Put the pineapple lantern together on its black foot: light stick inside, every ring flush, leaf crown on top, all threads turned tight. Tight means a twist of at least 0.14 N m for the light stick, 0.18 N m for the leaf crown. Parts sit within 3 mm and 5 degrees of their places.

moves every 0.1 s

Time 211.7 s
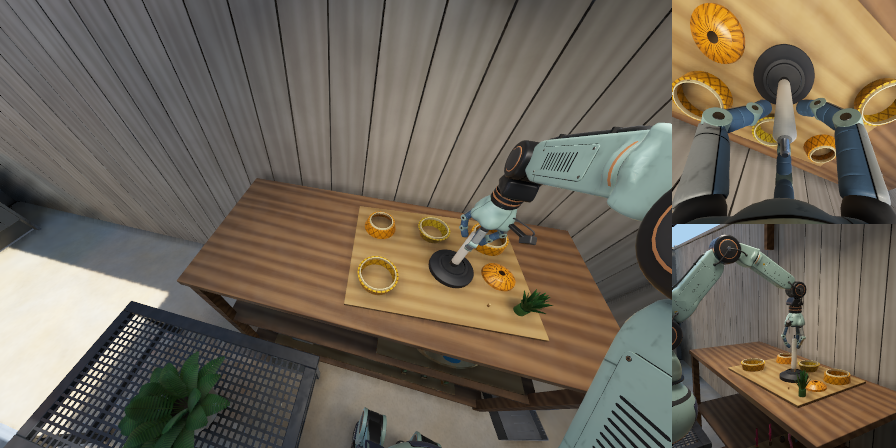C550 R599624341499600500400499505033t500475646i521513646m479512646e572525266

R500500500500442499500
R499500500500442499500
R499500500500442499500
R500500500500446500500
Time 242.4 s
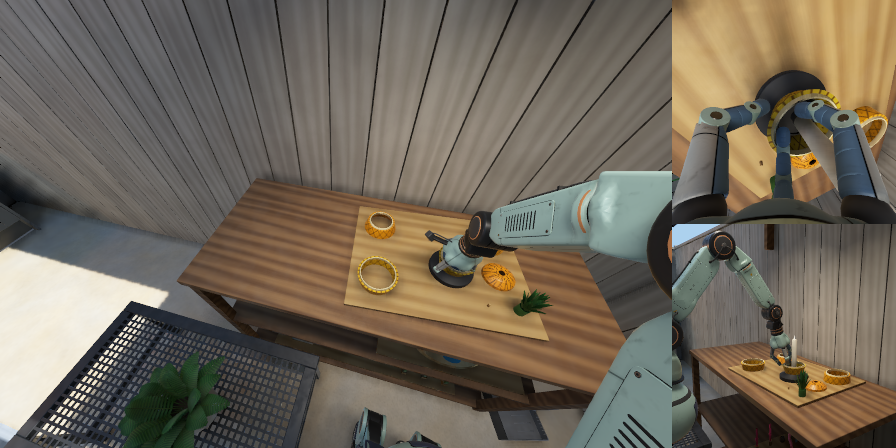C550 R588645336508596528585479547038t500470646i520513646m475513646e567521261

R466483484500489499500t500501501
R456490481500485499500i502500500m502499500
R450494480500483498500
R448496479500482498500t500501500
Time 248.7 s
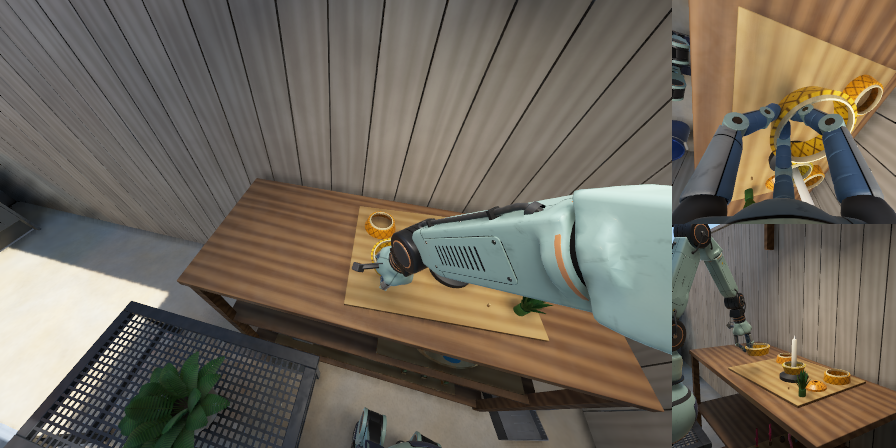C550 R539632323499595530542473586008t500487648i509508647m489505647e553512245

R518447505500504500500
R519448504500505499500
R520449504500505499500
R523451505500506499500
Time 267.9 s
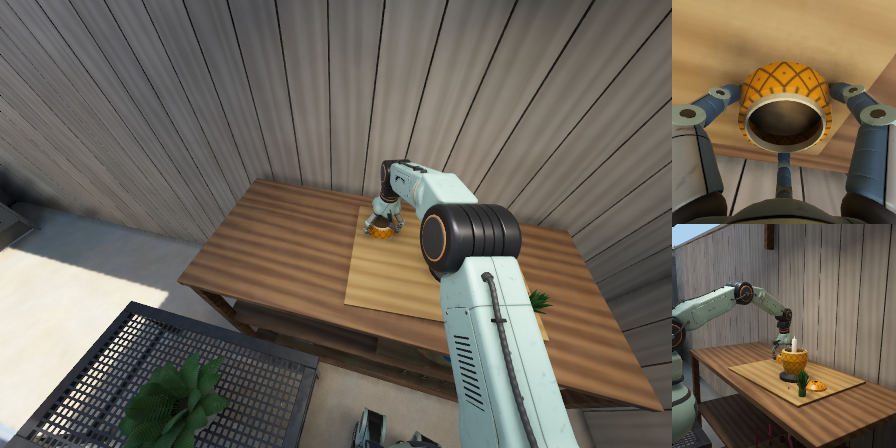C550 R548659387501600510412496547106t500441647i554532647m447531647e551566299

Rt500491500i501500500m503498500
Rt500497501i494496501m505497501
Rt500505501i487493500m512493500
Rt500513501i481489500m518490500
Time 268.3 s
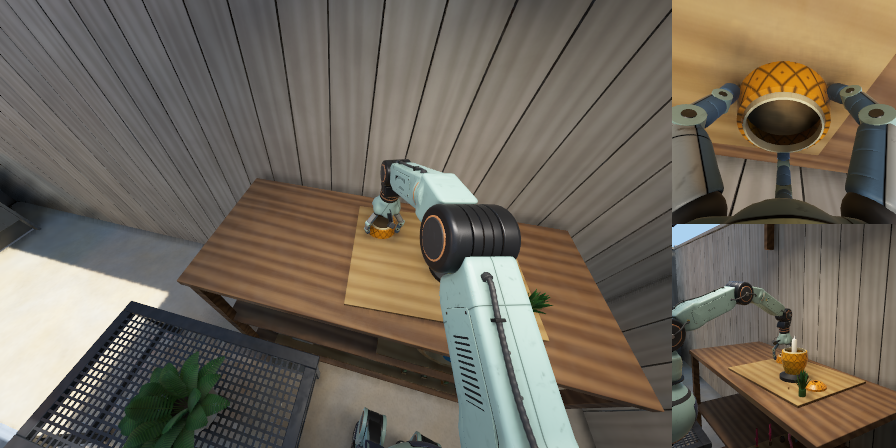C550 R548659387501600510412496547105t500438647i553530647m449529647e551566299

R500500500m517491499
R501496500m517492499
R502489499
R505476496500501500500
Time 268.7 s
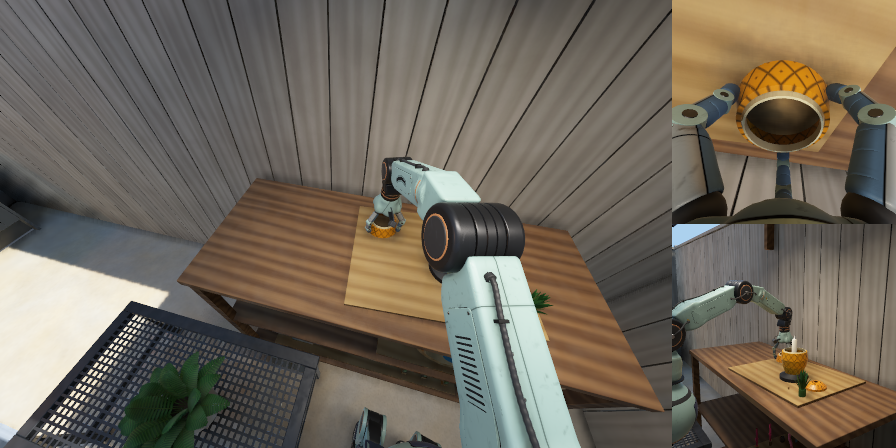C550 R549656386501600509412496548103t500439648i552528647m450528647e551564299

R508465492500502500500
R513457488500503500500i483492499
R516453486500503500500
R516452485499503500500
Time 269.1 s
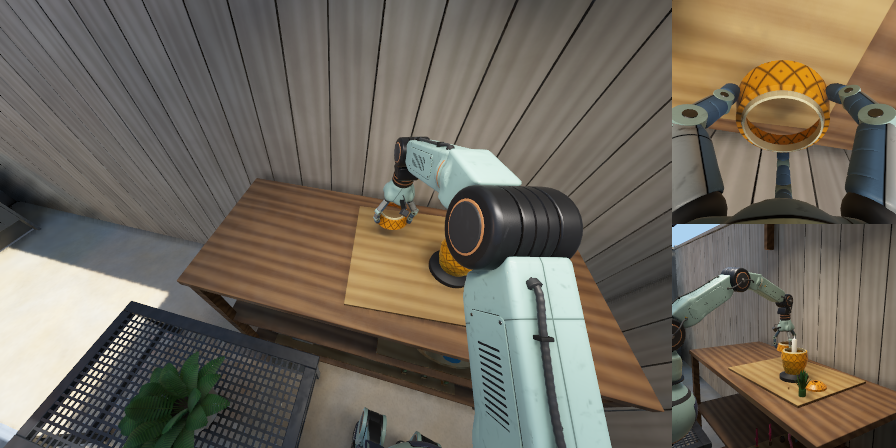C550 R555637381501599510414496551102t500439648i552528647m450527647e554551292

R516452485499503500500
R518452485500504500500
R519452484499504500500
R522456481499504500500
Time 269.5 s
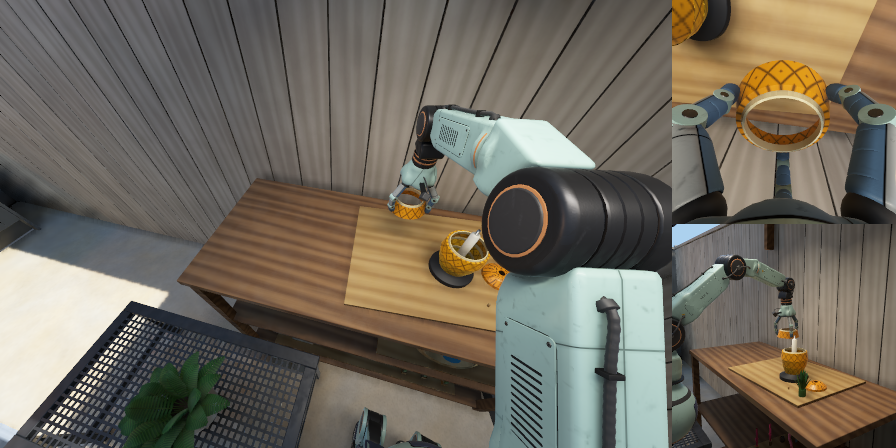C550 R562616374501600509417496556102t500439648i552528647m450527647e557539284

R526461478499505500500
R530469473499506500500
R534478470499507500500
R538486467500508500500
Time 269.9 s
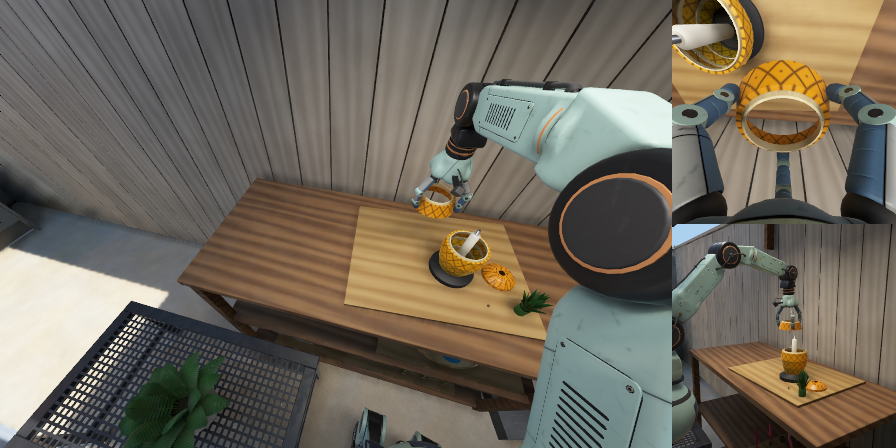C550 R576604362502600509423496564102t500439648i552528647m450527647e562529273

R540493465500509500500
R540498465499508501500
R539502466499508500500
R533510471499507500500
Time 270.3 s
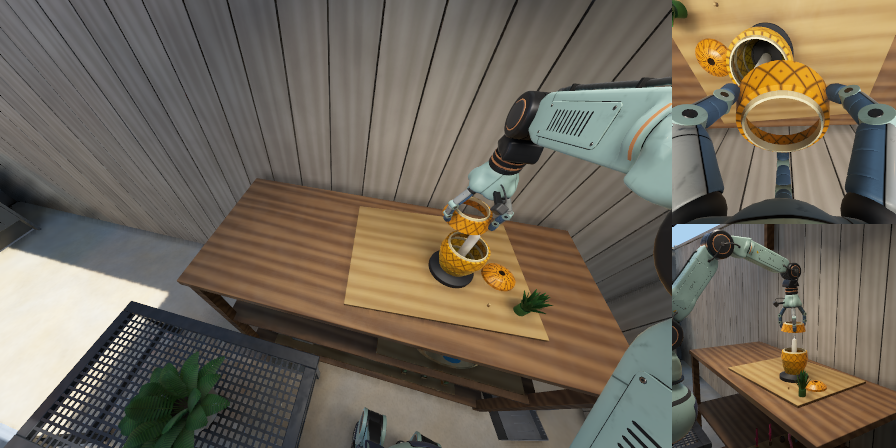C550 R593604347502600509432495573102t500439648i552528647m450527647e567521261

R527518476499506500500
R518527485
R509532493500502499500
R503528498
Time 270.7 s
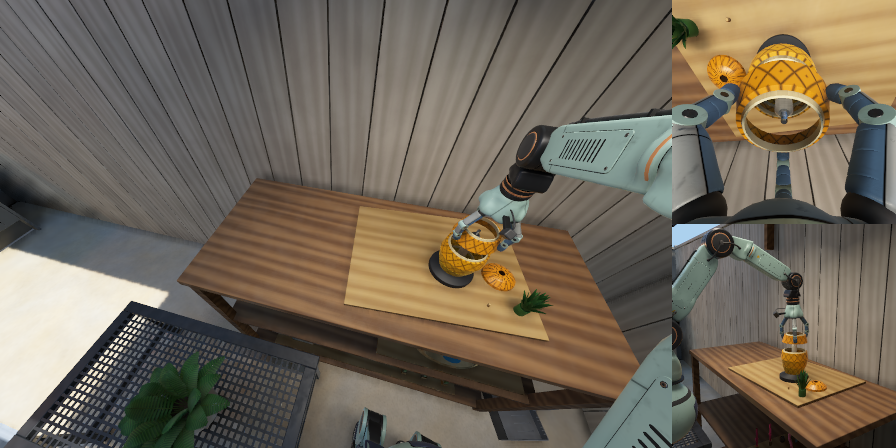C550 R599616341503600508435496576102t500439648i552528647m450527647e570521260

R500518499
R500508500
R500503500
hold
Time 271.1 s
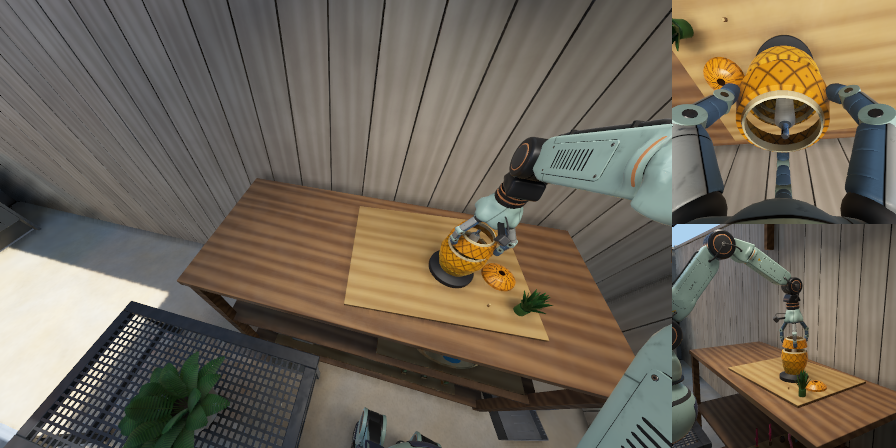C550 R600620341503600508435496576102t500439648i552528647m450527647e570522261

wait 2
R499501500
R499504500
R499508500500500499500
R499510500t500510500i483493500
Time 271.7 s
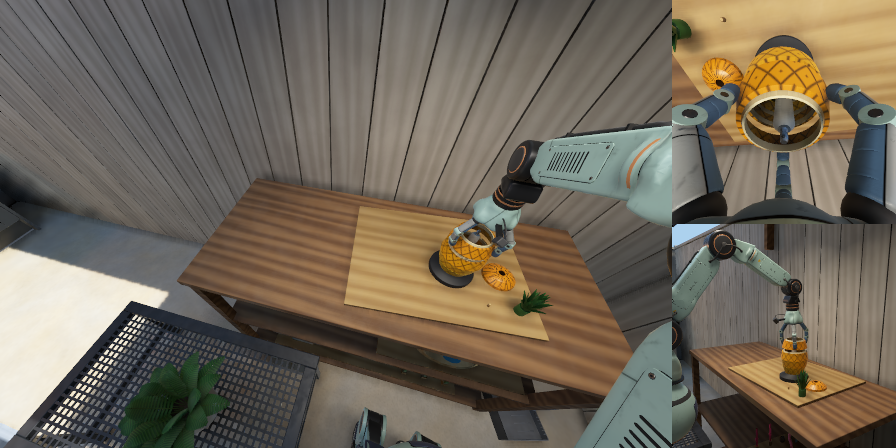C550 R599622341503600508435496576102t500439648i552528647m450527647e570522262

R499510500500500499500
R499508500500500499500
R499506500
R500504500
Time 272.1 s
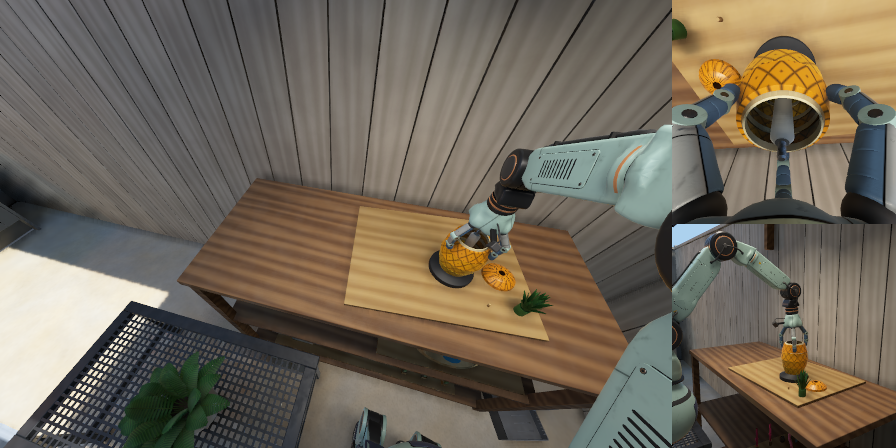C550 R599625341505600508435497576102t500439647i552529647m450528647e570523263

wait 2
R500502500t500507500i487494500m512495500
Rt500503500i496498500m504498500
Rt500499500i501501500m499501500
Rt500497500i503502500m497502500
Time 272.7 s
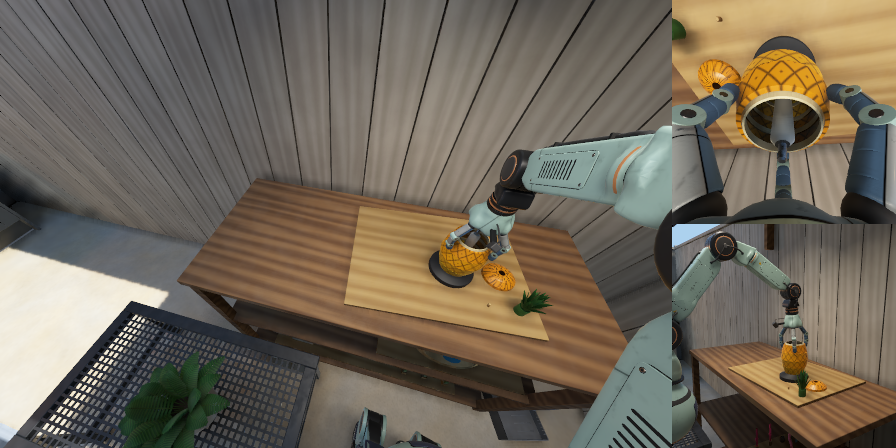C550 R599626341504600508435497576104t500438647i552529647m449528647e570523263

Rt500495500i504502500m496503500
Rt500487499i512507500m488508500
Rt500490499i509506500m490507500
Rt500495499
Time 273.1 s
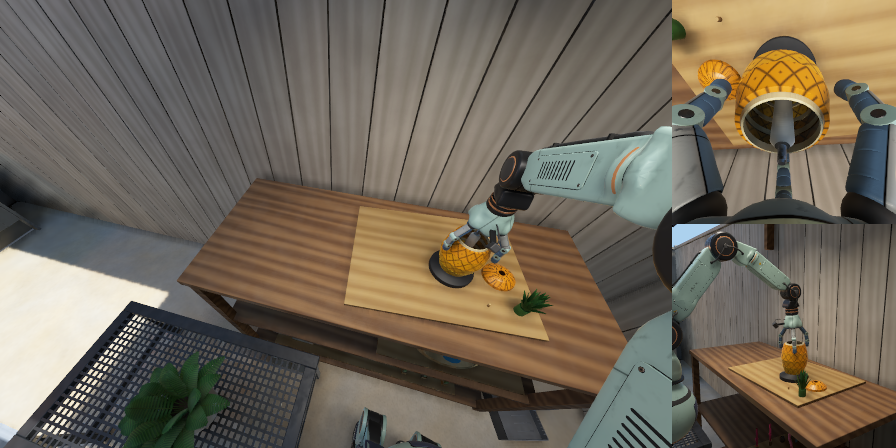C550 R599626341505600508435497576127t500427647i562535647m439535647e570523263

hold
Rt500501500
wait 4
R500499500
R500493500
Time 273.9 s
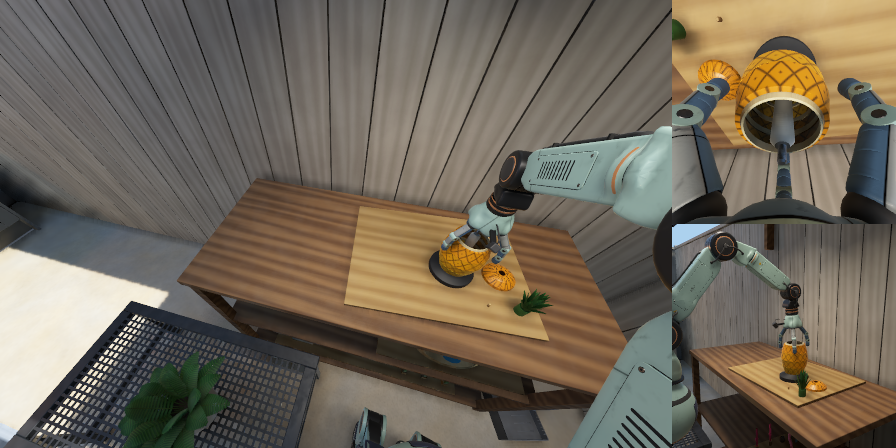C550 R599626341505600508435497576129t500427646i563536647m437536647e570523263

R501486500500502500500
R504478499500511501500
R508472498500521502500
R513473498501534503500
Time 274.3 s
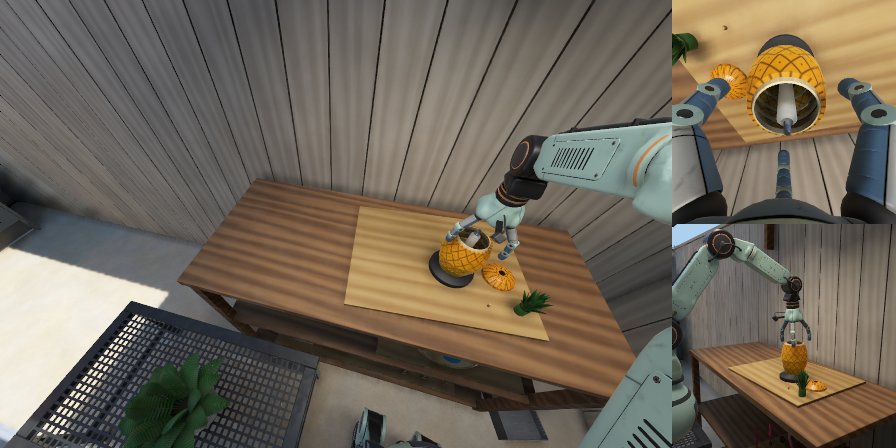C550 R601617341505600507449496586129t500427646i563536647m437536647e570521260

R517479497501544504500
R519484497501549505500
R520487497501551505500
R520490497500552504500
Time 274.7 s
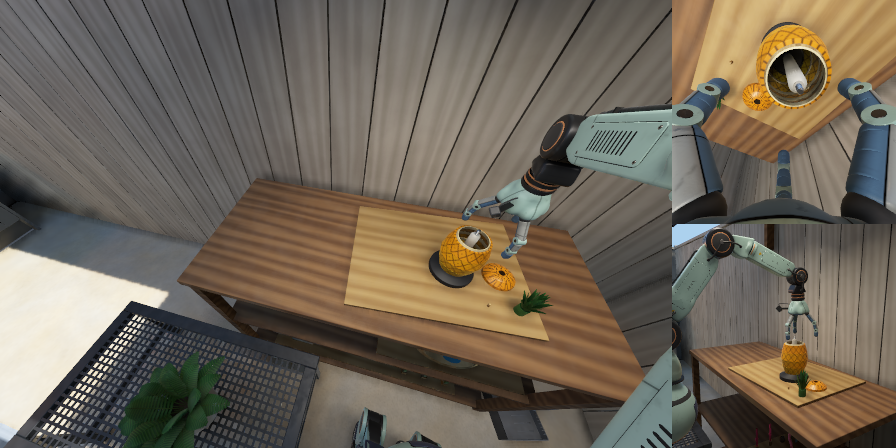C550 R609609339503600506518493598130t500427646i563536647m437536647e572521259

R520492496500552504500
R520495496500552503500
R520496496500552503500
R519498497500552503500
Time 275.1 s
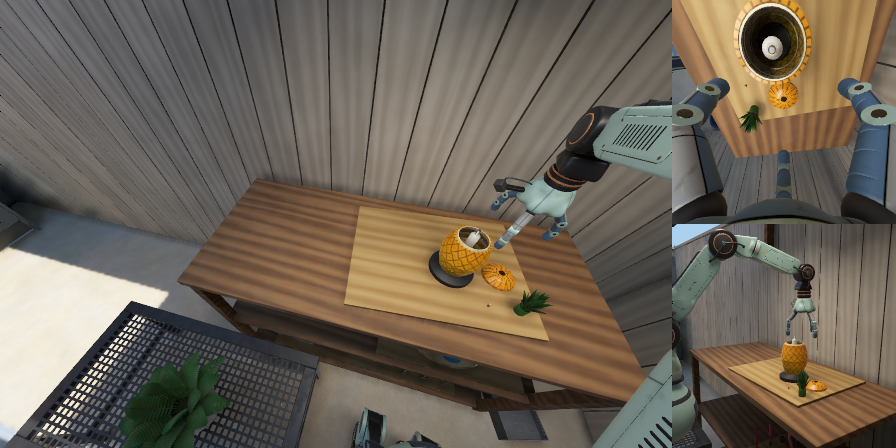C550 R617606337502600504582496557130t500427646i563536647m437536647e576522260

R520500497500552503500
R520505497500552502500
R520510496500552502500
R519518497500550502500
